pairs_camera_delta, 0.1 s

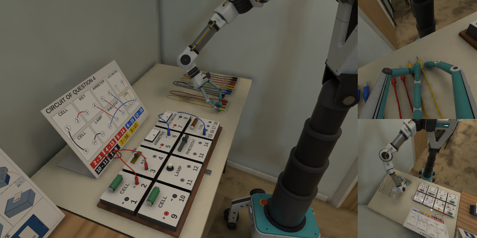R 208 -59 1250, 62 77 15, -79 61 8, 20, tips 0 -1 197, 24 13 200, 18 -10 178. Base. Camera 711, 0 -80 -60

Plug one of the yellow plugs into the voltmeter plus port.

position x=+1 y=+1 z=+1 rotation rx=+0.0 ry=+0.0 rz=+0.0 grip=-19 thumb thumb_x=+0 thumb_y=-1 thumb_z=+0 index index_x=-15 index_y=-9 index_z=-5 middle middle_x=+0 middle_y=+0 middle_z=+0 | base forward=+0 left=+0 turn_left=+0.0
